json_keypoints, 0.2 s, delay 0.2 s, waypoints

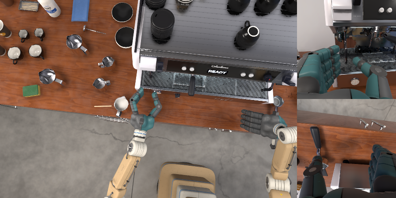R 646 -231 113, 33 2 -94, -9 100 -1, 156, tips 0 -96 181, 43 93 184, 14 93 184, -14 93 184, -43 93 184. L 684 420 278, 100 -7 -5, -7 -100 0, 41, tips 0 35 180, 43 -32 183, 14 -32 183, -14 -32 183, -43 -32 183. Camera 491 386 1335, 16 2 -99, 11 -99 -1
{"right": {"points": [607.0, -233.6, 226.5, 654.2, -318.5, 113.6, 638.3, -142.8, 112.6], "thumb": [0.0, -95.8, 180.6], "index": [42.7, 92.9, 183.7], "middle": [14.2, 92.9, 183.7], "ring": [-14.2, 92.9, 183.7], "little": [-42.7, 92.9, 183.7]}, "left": {"points": [564.4, 428.8, 283.9, 681.7, 389.4, 277.9, 686.2, 450.7, 277.9], "thumb": [0.0, 35.0, 179.9], "index": [42.7, -32.3, 183.3], "middle": [14.2, -32.3, 183.4], "ring": [-14.2, -32.3, 183.3], "little": [-42.7, -32.3, 183.3]}}

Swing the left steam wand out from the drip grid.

{"right": {"points": [608.4, -233.6, 226.4, 654.4, -318.4, 113.0, 638.5, -142.8, 112.3]}, "left": {"points": [603.9, 426.1, 269.8, 721.5, 391.5, 264.0, 725.3, 443.4, 264.2], "thumb": [0.0, 26.1, 177.8], "index": [42.7, -27.4, 182.3], "middle": [14.2, -27.4, 182.3], "ring": [-14.2, -27.4, 182.3], "little": [-42.7, -27.4, 182.3]}}
